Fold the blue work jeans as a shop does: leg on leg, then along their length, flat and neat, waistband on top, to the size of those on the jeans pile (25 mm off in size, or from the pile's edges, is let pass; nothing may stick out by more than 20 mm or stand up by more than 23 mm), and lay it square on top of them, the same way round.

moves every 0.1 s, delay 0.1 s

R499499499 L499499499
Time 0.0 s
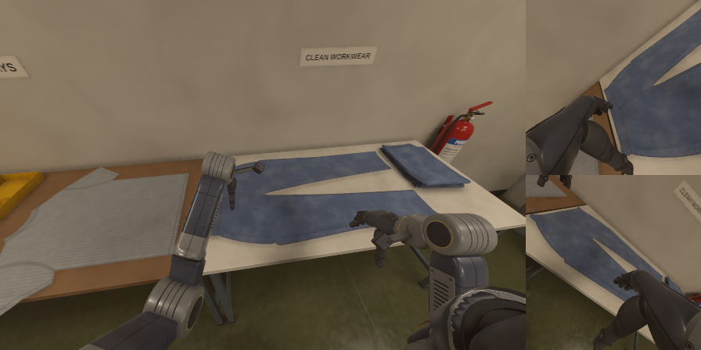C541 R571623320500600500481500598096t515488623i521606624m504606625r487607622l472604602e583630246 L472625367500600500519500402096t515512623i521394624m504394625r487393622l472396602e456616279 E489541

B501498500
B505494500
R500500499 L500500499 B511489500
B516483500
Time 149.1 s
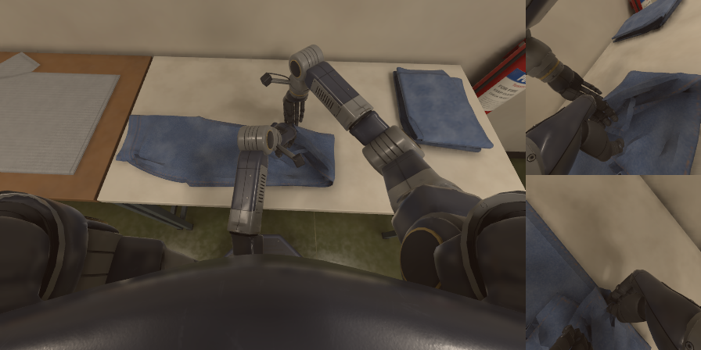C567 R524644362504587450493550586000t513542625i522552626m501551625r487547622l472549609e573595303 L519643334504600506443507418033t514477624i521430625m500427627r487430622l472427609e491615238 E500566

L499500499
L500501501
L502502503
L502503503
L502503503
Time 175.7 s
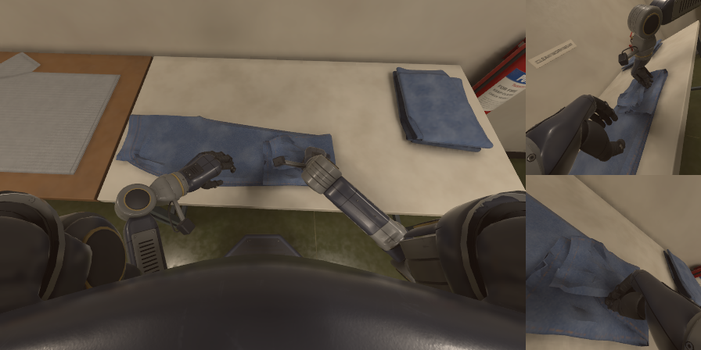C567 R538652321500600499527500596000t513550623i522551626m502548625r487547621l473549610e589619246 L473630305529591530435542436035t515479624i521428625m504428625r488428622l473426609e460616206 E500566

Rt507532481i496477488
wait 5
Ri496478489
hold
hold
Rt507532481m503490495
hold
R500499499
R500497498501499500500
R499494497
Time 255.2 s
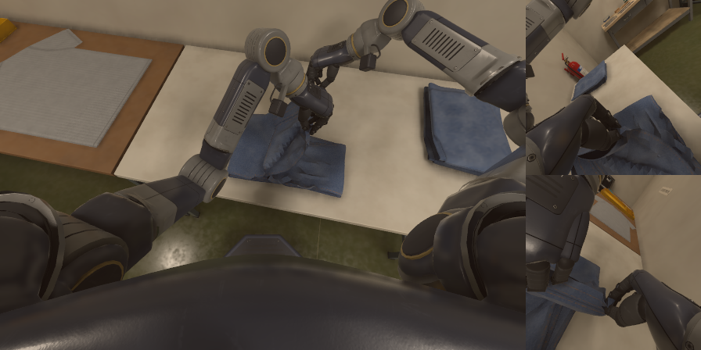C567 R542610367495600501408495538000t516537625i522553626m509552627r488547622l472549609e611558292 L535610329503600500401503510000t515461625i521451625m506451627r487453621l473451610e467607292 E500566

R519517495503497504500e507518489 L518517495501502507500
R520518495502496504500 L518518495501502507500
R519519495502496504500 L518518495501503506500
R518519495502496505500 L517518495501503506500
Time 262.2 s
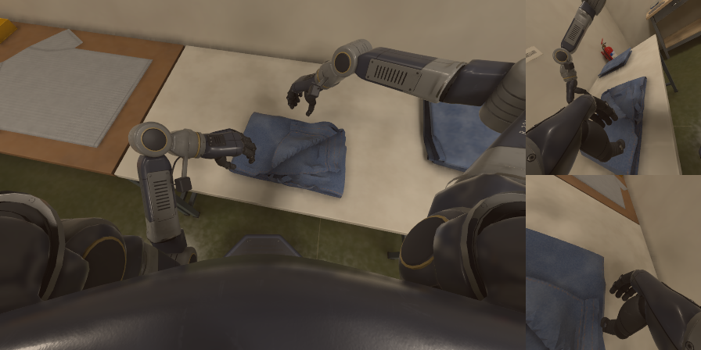C567 R533631368509599493425511566047t515516624i521578625m504578625r488578621l472580609e601553302 L486623312525597508409526468036t515479624i521427626m504428625r487427622l472425609e448628244 E500566

hold
hold
hold
R498502499500501500500
R497504500
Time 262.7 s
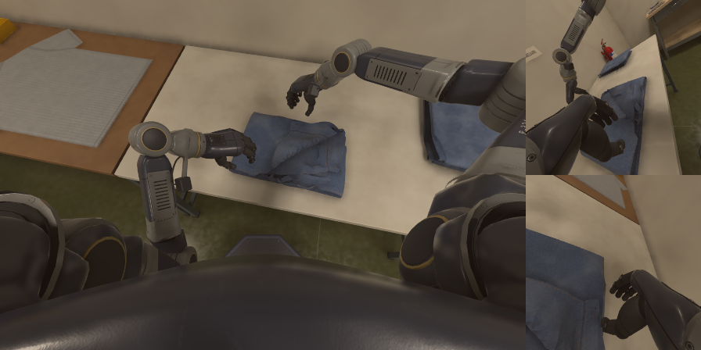C567 R533631368509599493425511566047t515516624i521578625m504578625r488578621l472580609e601553302 L486623312524597508409526469036t515479624i521427626m504428625r487427622l472425609e448628244 E500566

R495508500500501501500e495504504
R493512501501501501500e494505505
R493515501501502501500 Le500502503
R494515501501502501500
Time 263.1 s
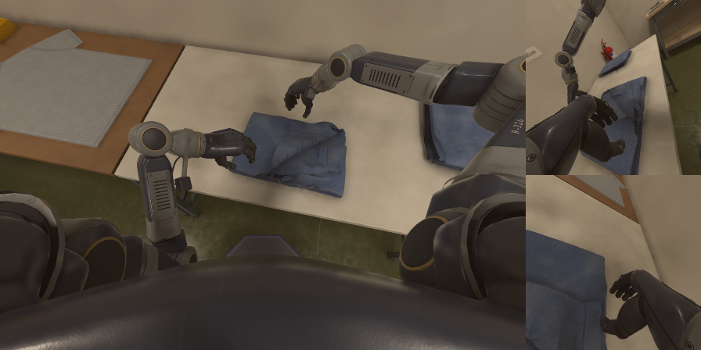C567 R531634369508600493427510567047t515516624i521578625m504578625r488578621l472580609e599554304 L486622312524597508409526469036t515479624i521427626m504428625r487427622l472425609e448628244 E500566

R495516500501502501500
R496517499501502502500
R498516499
R500516499
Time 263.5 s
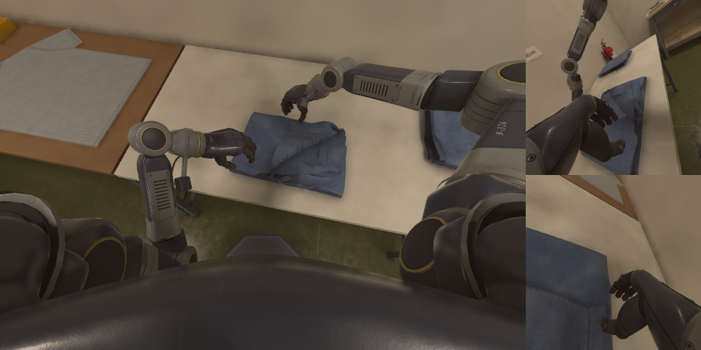C567 R528642369505600494429507570047t515516624i521578625m504578625r488578621l472580609e597560305 L486622312525597508409526468036t515479624i521427626m504428625r487427622l472425609e448628244 E500566

R500516500
R499514499
R499510499
R500506498
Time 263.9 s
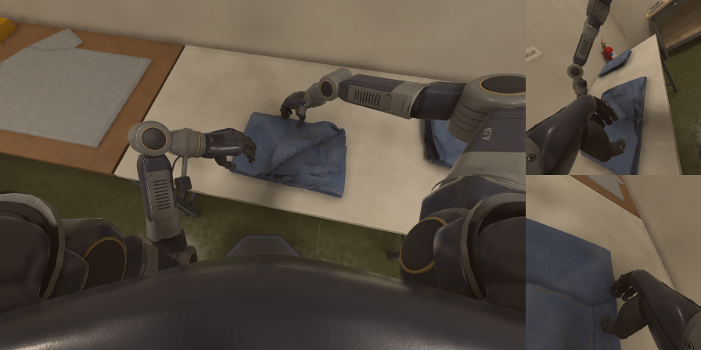C567 R528649369505600494429507570047t515516624i521578625m504578625r488578621l472580609e596564305 L486622312524597508409526468036t515479624i521427626m504428625r487427622l472425609e448628244 E500566

R500502499
hold
hold
hold
R501500497503500502500t500504500i500495500m500495500r500495500l500495500
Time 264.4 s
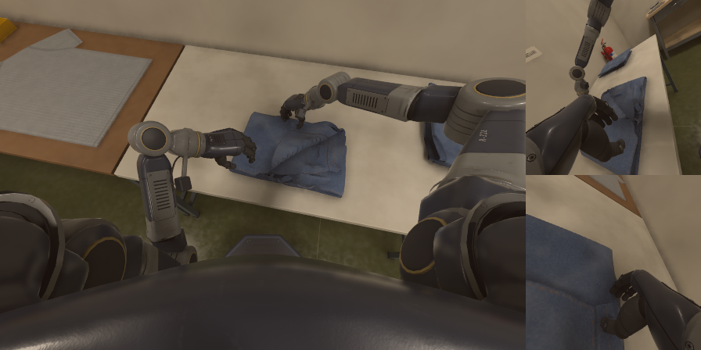C567 R528650369505600495429507570046t515516624i521578625m504578625r488578621l472580609e596565305 L486622312525597508409526469036t515479624i521427626m504428625r487427622l472425609e448628244 E500566

R502501496505501503500e508501494
R503501496503501503500t500504500e506501495
R502500496501500501500t500504500i500496500m500495500r500495500l500495500
R502500496i500496500r500495500l500495500
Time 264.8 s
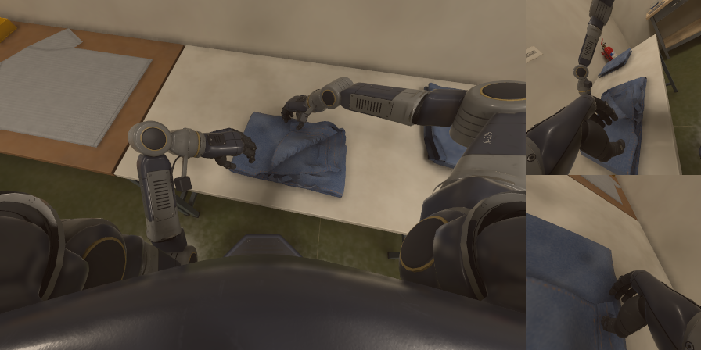C567 R529651369501600499429502570039t515519624i521573625m504573625r488574621l472575609e598565303 L486622312525597508409526469036t515479624i521427626m504428625r487427622l472425609e448628244 E500566

R502499497t500503500i500496500m500495500l500495500
R502499497t500503500i500496500m500495500r500495500l500495500
R502499497t500503500i500496500m500495500r500496500l501495500
R502499496t500503500i500496500m500495500r500496500l501495500
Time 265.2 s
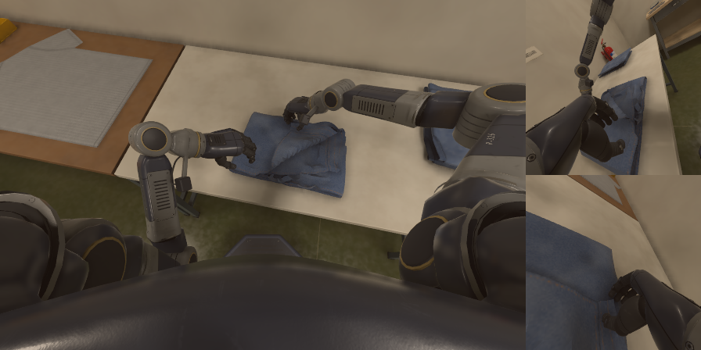C567 R530651367501600499429502570030t515524624i521569625m504568625r488568621l472569609e599565302 L486622312525597508409526469036t515479624i521427626m504428625r487427622l472425609e448628244 E500566

R502499496t500503500i500496500m500495500r500495500l500495500
R502500497t500503500i500496500m500495500l500495500
R502499497t500503500i500496500m500495500r500495500l500495500
R502499496t500503500i500496500m500495500r500495500l500495500
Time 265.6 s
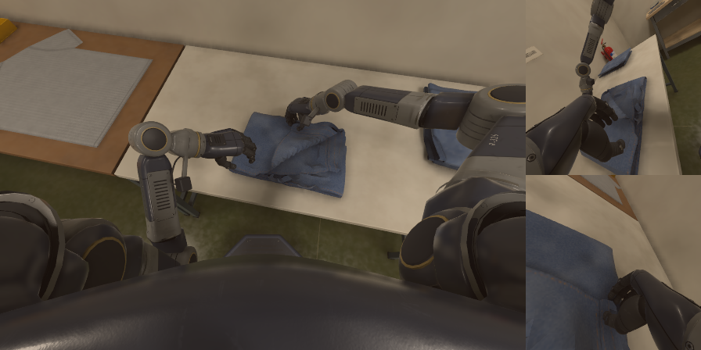C567 R531651367501600499429502570021t515527624i521564625m504562625r488563621l472563609e600565301 L486622312525597508409526469036t515479624i521427626m504428625r487427622l472425609e448628244 E500566

R502499496t500504500i500496500m500495500l500495500
R502498496i500496500m500495500r500495500l500495500
R502498497t500504500i500496500m500494499r500495500l500494500
R502498497t500504500i500495500m500494499r500495500l500494500
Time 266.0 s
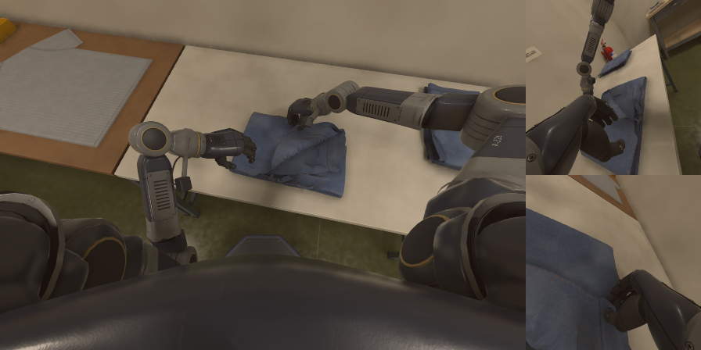C567 R532651365501600499429502570012t515531624i521559625m504557626r488557621l472557609e602564301 L486622312525597508409526469036t515479624i521427626m504428625r487427622l472425609e448628244 E500566

Rt500504500i500495500m500494499r500495500l500494500
Rt500504500i500495500m500495500r500495500
Rt500505500i500494500m500495500r500495500
Rt500505500i500493499r500496500
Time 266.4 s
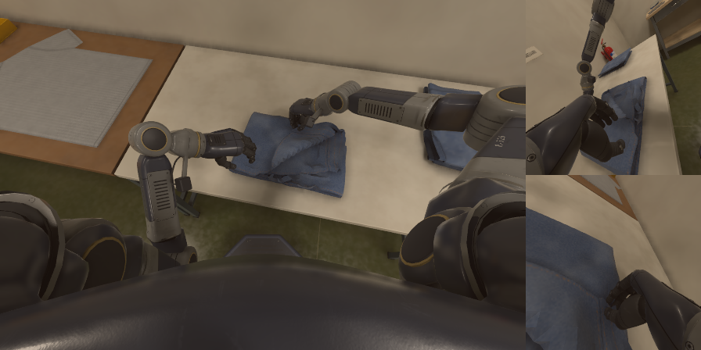C567 R533650365501600499429502570003t515534624i521555626m504551625r488551622l472550610e602564300 L486622312524597508409526469036t515479624i521427626m504428625r487427622l472425609e448628244 E500566

Rt500506500i500492498
Rt500508499m500497499
R500499499t501517494i498490496m501494497
Rt503531487i497482493m501490495
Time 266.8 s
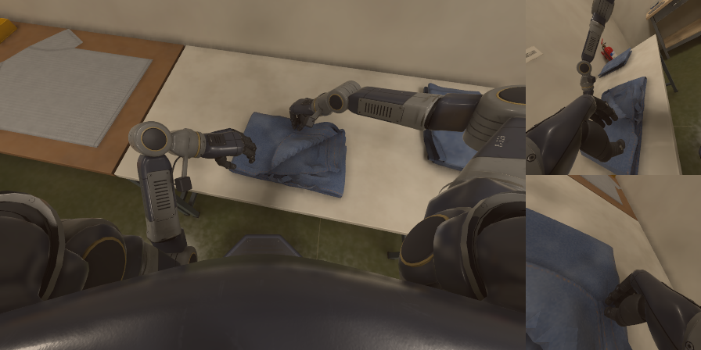C567 R533650365501600499429502570000t515537625i522551626m504550626r488547622l472549609e602564300 L486622312525597508409526469036t515479624i521427626m504428625r487427622l472425609e448628244 E500566

Rt505541478i496476488m502486492
hold
hold
Rm503488494
hold
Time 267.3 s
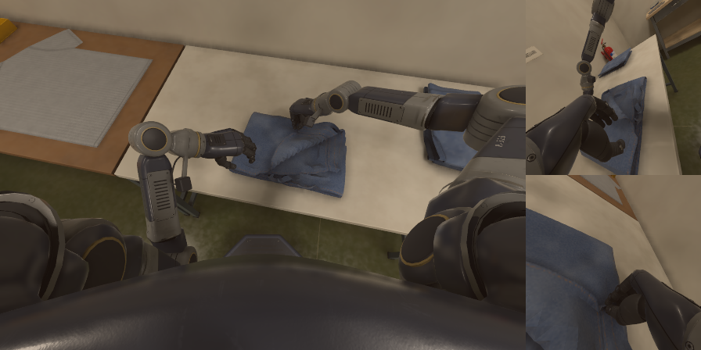C567 R533650365501600499429502570000t514540624i522549625m502548626r488547622l472549609e602564300 L486622312525597508409526469036t515479624i521427626m504428625r487427622l472425609e448628244 E500566

Rt506531482m503488493
hold
R499499499
Rt506529483i497482490
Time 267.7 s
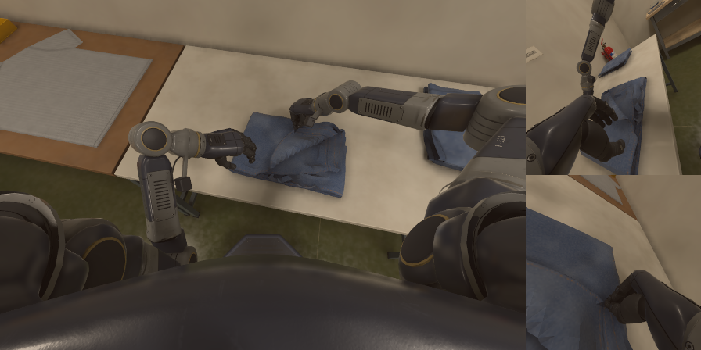C567 R533650365501600499429502570000t514547622i522546624m504551627r488547622l472549609e602564300 L486622312524597508409526469036t515479624i521427626m504428625r487427622l472425609e448628244 E500566

Rm501484491
hold
hold
R501497497
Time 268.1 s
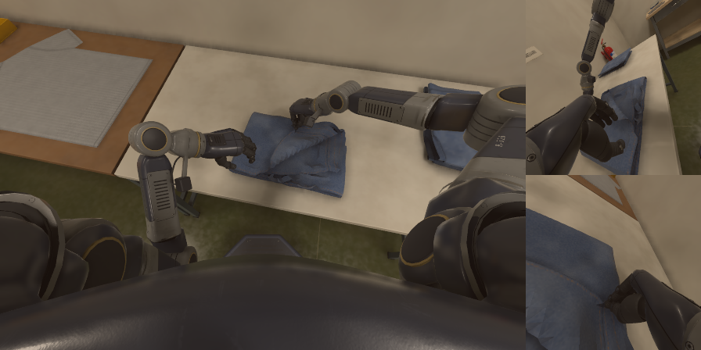C567 R533650365501600499429502570000t512548621i521545624m502552628r488547622l472549609e602564300 L486622312524597508409526469036t515479624i521427626m504428625r487427622l472425609e448628244 E500566

R502493495
R504490493500501501500
R505487492e507490495
R505486491501501500500
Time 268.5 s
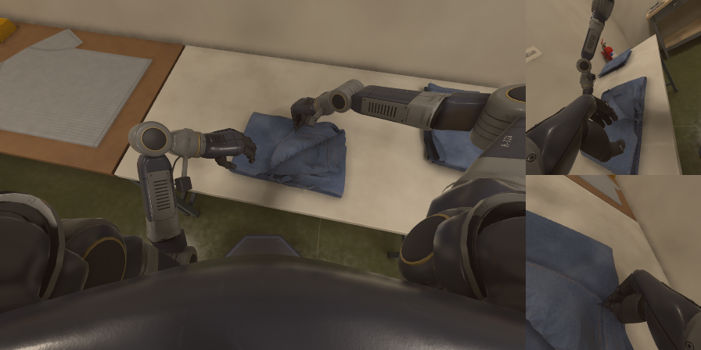C567 R534648363501600499429501571000t512548621i521544623m502552628r488547622l472549609e604562299 L486622312525597508409526469036t515479624i521427626m504428625r487427622l472425609e448628244 E500566

R505487491501502500500
R504490493
R502492495
R501495497
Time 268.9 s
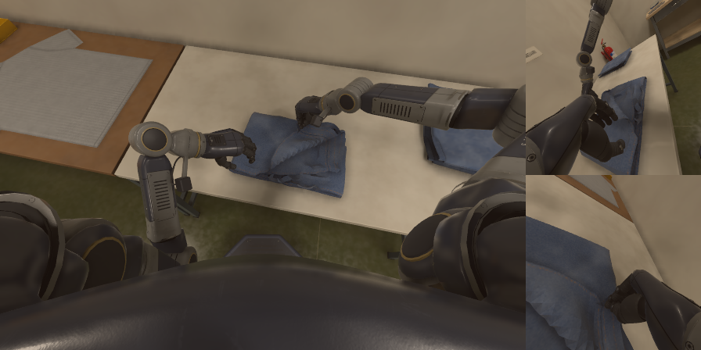C567 R536642360500600500431500572000t512548621i521544623m502552628r488547622l472549609e608557296 L486623312525597508409526469036t515479624i521427626m504428625r487427622l472425609e448628244 E500566

hold
hold
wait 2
R499499499t507522488i498488494m503489493r499503501l499503501
Rt504499499i501509502m502507498r498516502l496515503
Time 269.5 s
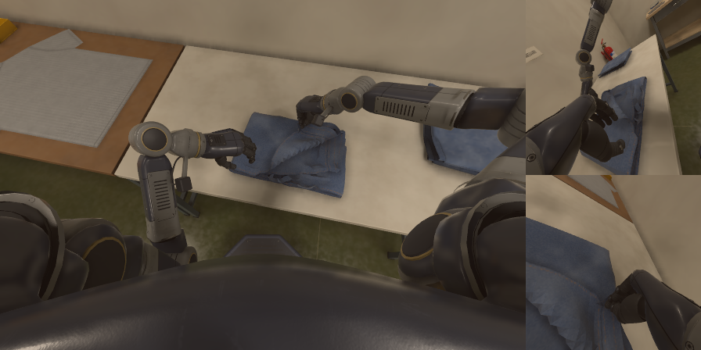C567 R536642360500600500431500572000t512548621i521545624m502552628r488548622l472550610e608556296 L486623312524597508409526469036t515479624i521427626m504428625r487427622l472425609e448628244 E500566

R498498500500499500500t503468504i501533503m500528499r499533502l498533502
R498497501500498500500t502459504i500537502m501533498r500534500l502530500
R498496501500498500500t503458503i501534501m501529498r501521499l503525497
R497496501500498500500t501478499i499518498m502514498r502510498l502513497
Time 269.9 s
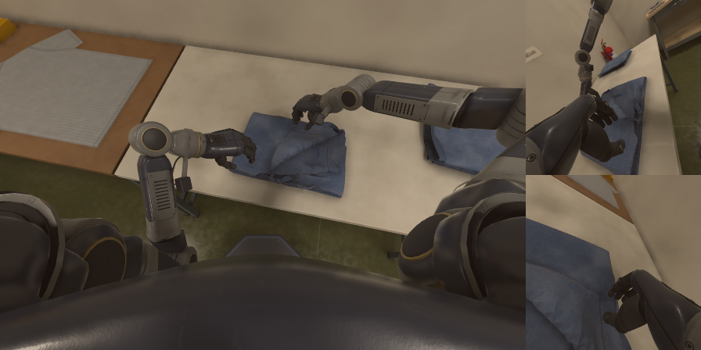C567 R536641360500600500429500571044t515519625i522576627m503580626r486580624l471580612e608557296 L486623312524597508409526469036t515479624i521427626m504428625r487427622l472425609e448628244 E500566

R497496501500498500500i499508499r501507498l501508498
R497496501499498499500t500498500
R497496502499498499500
R497496502500498500500r500501500
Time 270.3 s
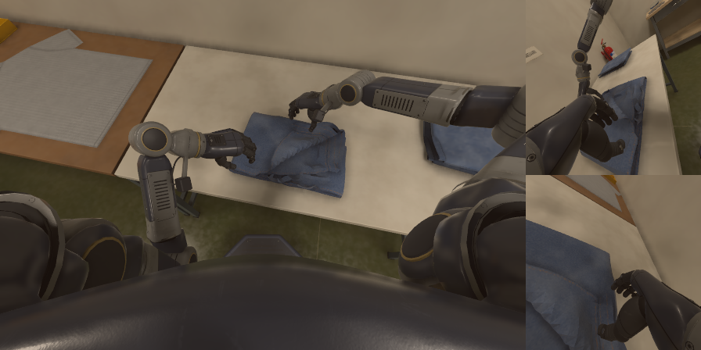C567 R535639361501600499427502568068t515505624i521588626m505588625r488588621l472590609e607557296 L486623312524597508409526469036t515479624i521427626m504428625r487427622l472425609e448628244 E500566

R497496501500498500500
R497496501500497499500
R497496501
R497496501500498500500
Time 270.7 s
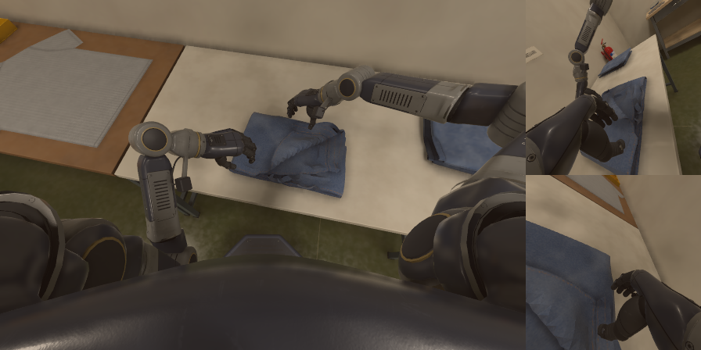C567 R534638362502600499425502566068t515505625i521588626m505588625r488589621l472590609e606558297 L486623312524597508409526469036t515479624i521427626m504428625r487427622l472425609e448628244 E500566

R497496501499498500500
R498497501499498500500
R499498501
hold
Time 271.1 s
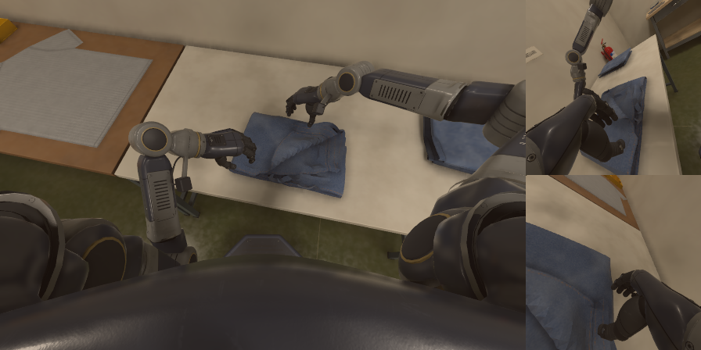C567 R533637363502600498423503564068t515505625i521588626m505588625r488589621l472590609e606558298 L486623312524597508409526469036t515479624i521427626m504428625r487427622l472425609e448628244 E500566

R499499499
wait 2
R499499499500498500500t500504500i500496500m499495501r500495500l500496500
R498499498501497500500l500496500
R497501498501495500500t500504500m500495500l500497500
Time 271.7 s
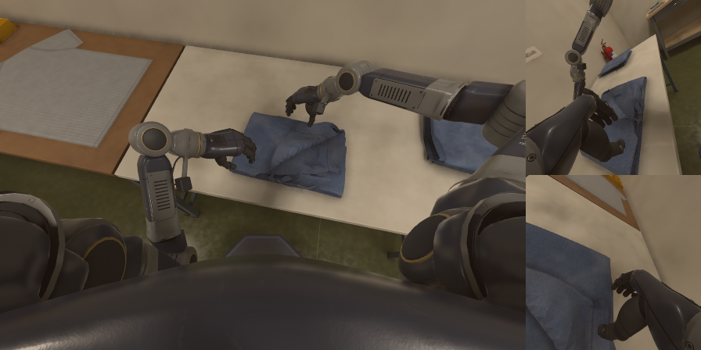C567 R533637363502600498422503563067t515506625i521588626m504588625r488588621l473589609e605559298 L486623312524597508409526469036t515479624i521427626m504428625r487427622l472425609e448628244 E500566

R497502498501492501500t500503500m500499500l500501499
R497504498501490501500t500513499i500494500m500497499l499503498e499513499
R498506498501490501500t500503500i500499500m500499500l499503498e498513500
R497508499501490502500t500510499i500494499m500496499l499503498e497518499
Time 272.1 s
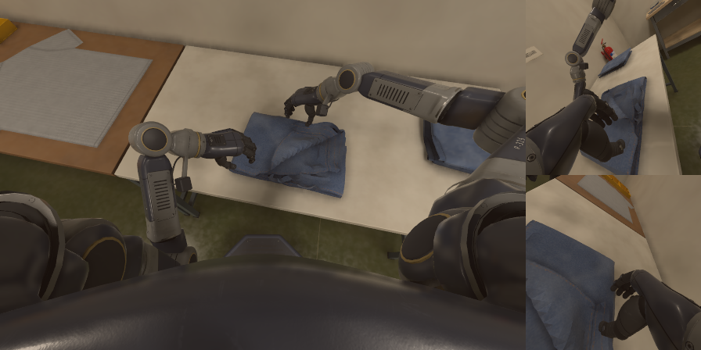C567 R532638363501600499416501554057t515512625i521584626m504583625r488584621l474582611e605563298 L486622312524597508409526468036t515479624i521427626m504428625r487427622l472425609e448628244 E500566

R497509499501490502500t500494500i500502500m500501500l499503498e496519499
R499511498501489501500l499503498e495518499
R499512499501490501500i500503500l499504498e494517500
R499515499501493501500l499504498e494515500
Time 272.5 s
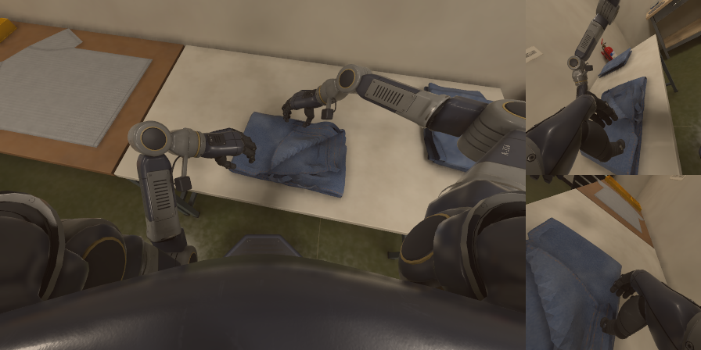C567 R531643363498600501407498537055t515512624i521583626m504582625r488584621l473582611e603572297 L486622312524597508409526469036t515479624i521427626m504428625r487427622l472425609e448628244 E500566

R499518499l499504498e494514500
R500516499500499500500l499503498e495511500
R500511499l499503498
R500505499l499503498
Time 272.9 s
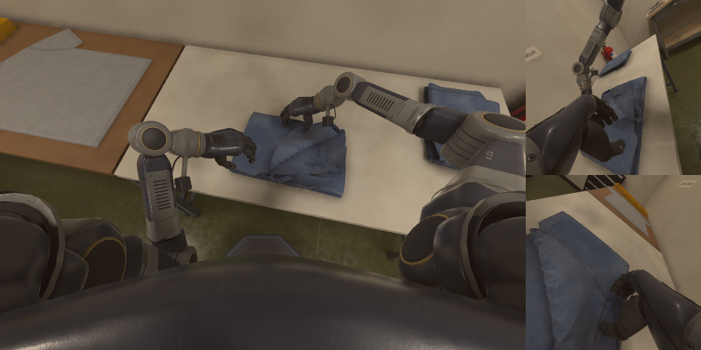C567 R531649363497600501406497533057t515511624i521583625m504583625r488584621l473582611e602576297 L486622312524597508409526468036t515479624i521427626m504428625r487427622l472425609e448628244 E500566

Rl499504498
Rl499504498
Rl499504498
R499500499t499500500l499504498
R499501499l499503498
Rl499503498
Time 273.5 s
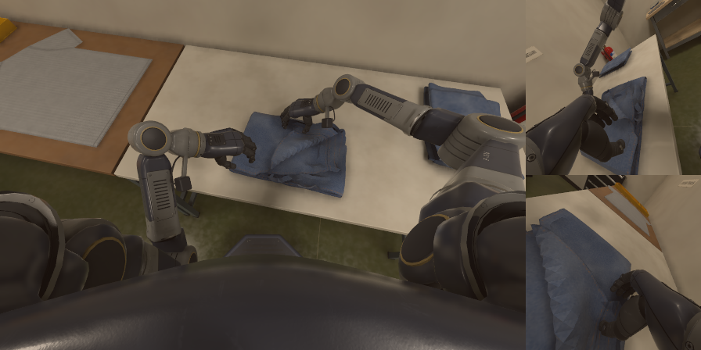C567 R531650363497600501406497533057t515511624i521583625m504583625r488584621l473582611e601577297 L486622312524597508409526469036t515479624i521427626m504428625r487427622l472425609e448628244 E500566

Rl499503498
R500500499l499504498
R500501499l499504498
Rl499504498
Rl499504498
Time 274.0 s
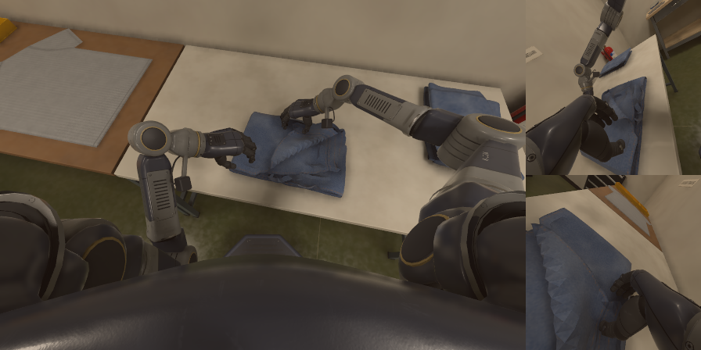C567 R531651363497600501406497533057t515511624i521583625m504583625r488584621l473582611e601577297 L486622312524597508409526469036t515479624i521427626m504428625r487427622l472425609e448628244 E500566

Rl499503498
Rl499503498
Rl499503498
Rl499504498
Rl499504498
Rt500505500i500495500m500496500r500496500l499505498
R501500499m500495500r500495500l499504498
R502500498t500505500i500495500r500495500l499504498
R502501498t500505500i500495500m500495500r500495500l499503498
R503501498m500495500r500495500l499503498
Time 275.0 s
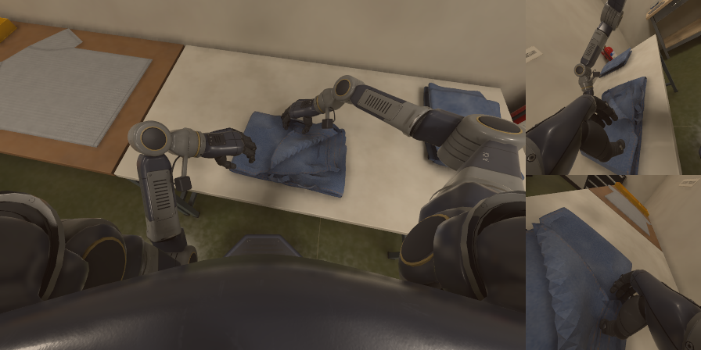C567 R531651362498600501406497533050t515514624i521580625m504579625r488579621l473583611e601577297 L486622312525597508409526469036t515479624i521427626m504428625r487427622l472425609e448628244 E500566

R503500498t500504500i500495500r500495500l499503498
R503501498t500504500i500495500m500495500r500495500l499508498
R504501498t500504500i500495500m500495500r500495500
R504500498t500504500i500495500r500495500
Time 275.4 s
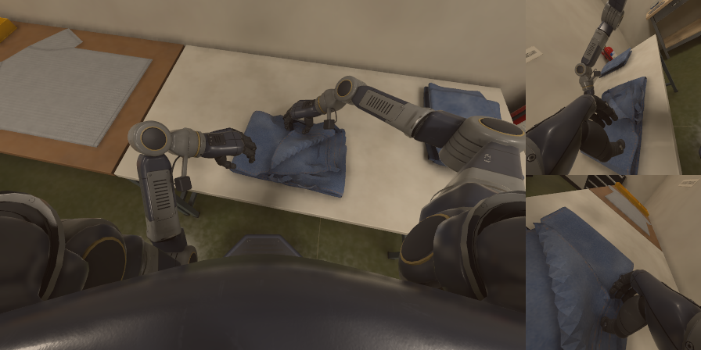C567 R532651362497600501406497533043t515518624i521577626m504573625r488574622l473583611e602578296 L486622312525597508409526469036t515479624i521427626m504428625r487427622l472425609e448628244 E500566

R503501498t500504500i500494500m500495500r500495500
R503501498t500503500m500495500r500495500
R504501498t500503500i500493499r500495500
R504501498t500503500i499492499m500495500r500495500
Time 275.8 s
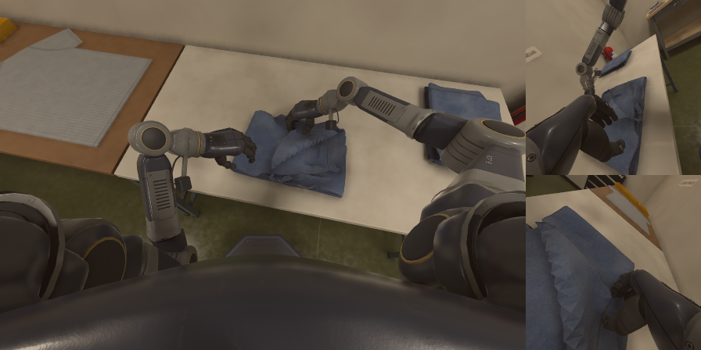C567 R534651362497600501406497533033t516523624i522574626m504567625r488567622l472590609e603578295 L486622312525597508409526469036t515479624i521427626m504428625r487427622l472425609e448628244 E500566

R504501497t499503500m500495500r500495500
R504501497m500495500r500495500
R505501498t500502501i500494500m500495500r500495500
R505501498t500502501i500494500m500495500r500495500
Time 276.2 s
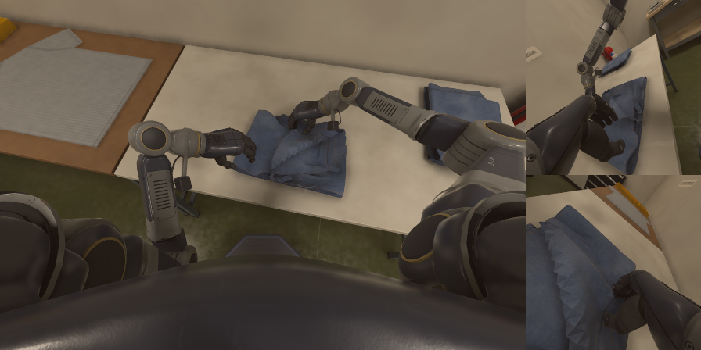C567 R535651361497600501406497533024t515527624i521570626m504562625r488561622l472590609e604578294 L486622312525597508409526469036t515479624i521427626m504428625r487427622l472425609e448628244 E500566

R504501498t500502501i500493500m500494500r500495500
R504501498t500504500i500492499m500494500r500495500
R505501498t500504500i500491499m500494499r500494500
R505501498t500505500i500491499m500493499r500494500
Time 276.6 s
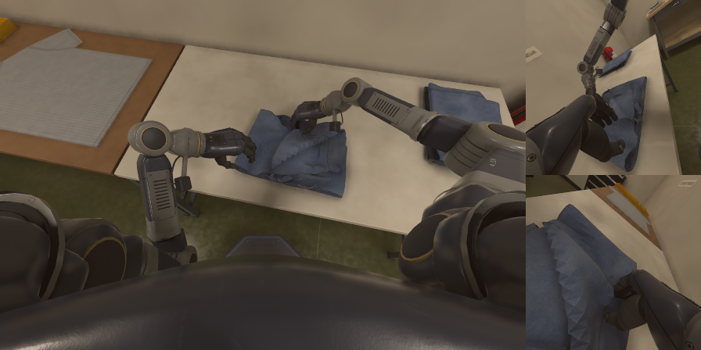C567 R536651361497600501406497533016t515530625i521566626m504557626r488556622l472590609e605578293 L486622312525597508409526469036t515479624i521427626m504428625r487427622l472425609e449628244 E500566

Ri500494500m500493499r500494499
Rt499504500i500494500m500493499r500494499
Rt499505499i500493499m500497498
R501501499t500506499i500492499
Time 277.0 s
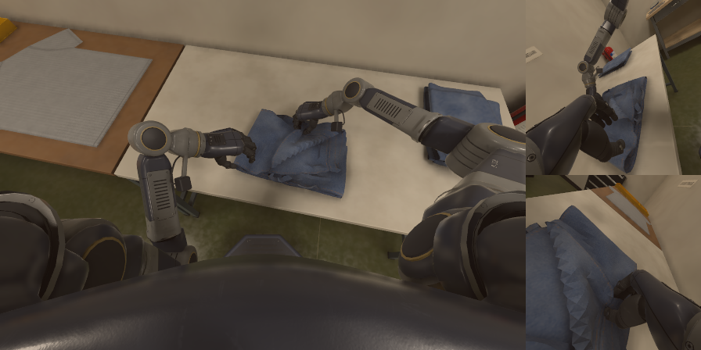C567 R537651360497600501406497533007t515534625i521558626m503554627r488550622l472590609e605578293 L486622312525597508409526469036t515479624i521427626m504428625r487427622l472425609e448628244 E500566

Rt500507499i500492498
R501500499t500503500i500496499
Rt501515495i499489496m501494498
Rt503529487i498481492m501490496l501499500
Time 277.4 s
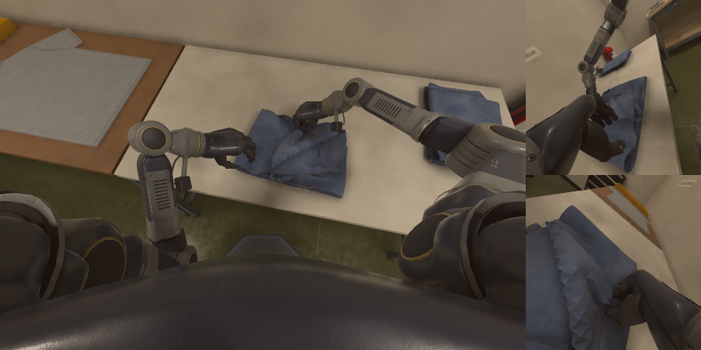C567 R537651360497600501406497533004t515535625i522556627m503553625r488547621l472590609e605578293 L486622312525597508409526469036t515479624i521427626m504428625r487427622l472425609e448628244 E500566

Rt505538479i497475488m501488494
Rt505536480l501498500
R501501498i495478489l500498501
Ri496477489l500497501
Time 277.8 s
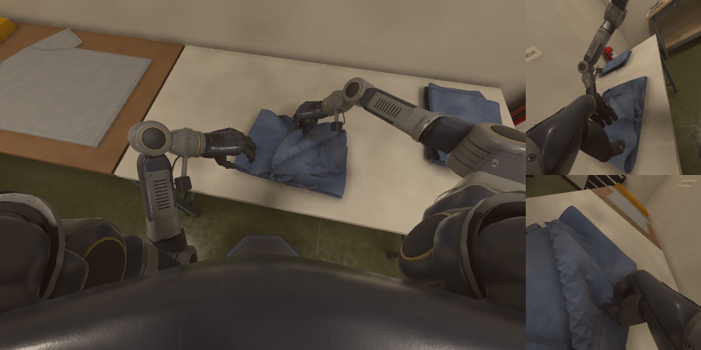C567 R537651360497600501406497533000t516540624i523555626m502551625r488547621l473589609e605578293 L486622312525597508409526469036t515479624i521427626m504428625r487427622l472425609e448628244 E500566

Ri497476489
Rl501500500
R500499499m504489495l500501500
R499497499
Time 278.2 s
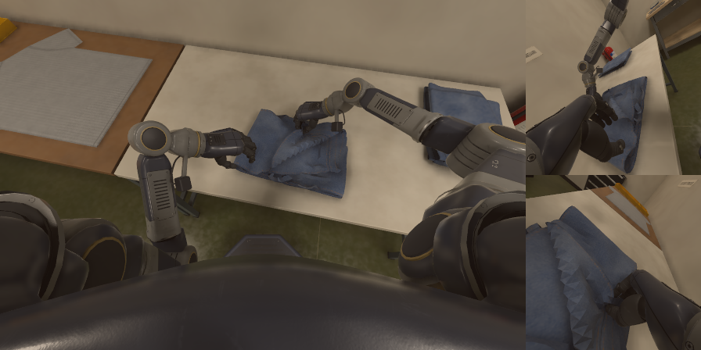C567 R537651360497600501406497533000t515541623i521555627m501551625r488547621l473587610e605578293 L486622312525597508409526469036t515479624i521427626m504428625r487427622l472425609e448628244 E500566

R499495500m503488494l500501500
R498491500
R497489499
R497488499
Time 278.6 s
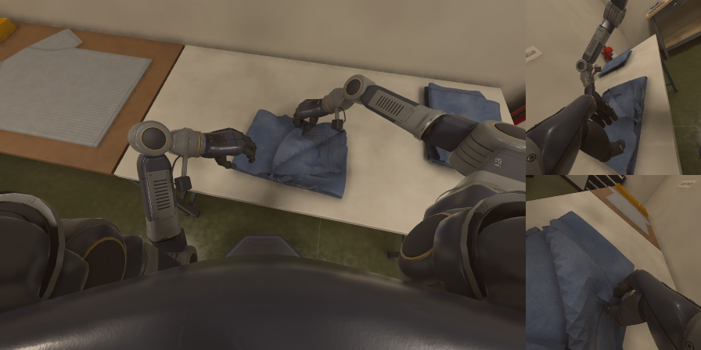C567 R537648360497600501406497533000t519540623i521555627m509552627r488547621l472588610e605577293 L486622312524597508409526468036t515479624i521427626m504428625r487427622l472425609e448628244 E500566

R498488499
R498491499
R499494499
R499497499
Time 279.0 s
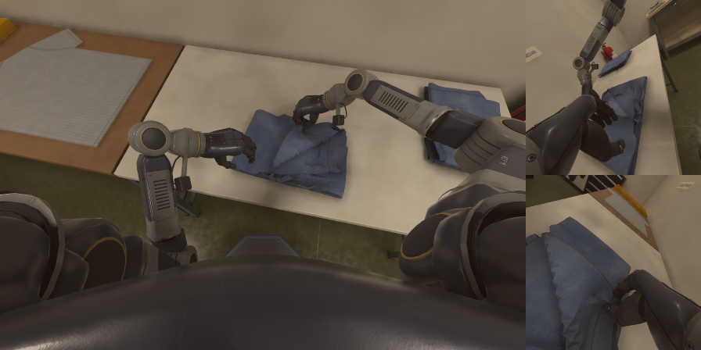C567 R536644360497600501406497533000t519540623i521555627m509552627r488547621l472588610e606575293 L486622312524597508409526469036t515479624i521427626m504428625r487427622l472425609e448628244 E500566

hold
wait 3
R501497498501501500500
R502494496501503500500
R505490492500506501500e510490493
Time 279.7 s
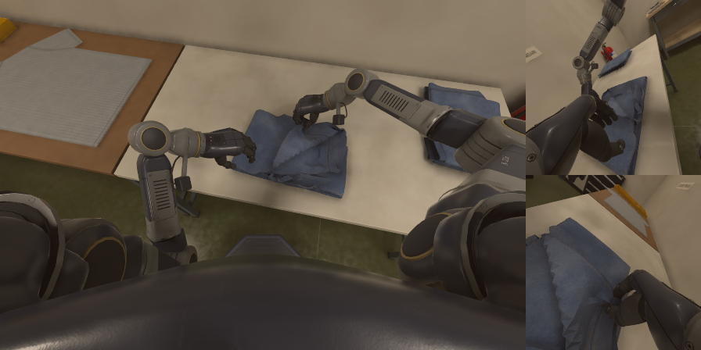C567 R536644360497600502406497534000t519540623i521555627m508552627r488547621l472588610e607574293 L486622312524597508409526469036t515479624i521427626m504428625r487427622l472425609e448628244 E500566

R508486489500509501500
R510485487500512501500
R510485486500513501500
R510487485501513501500
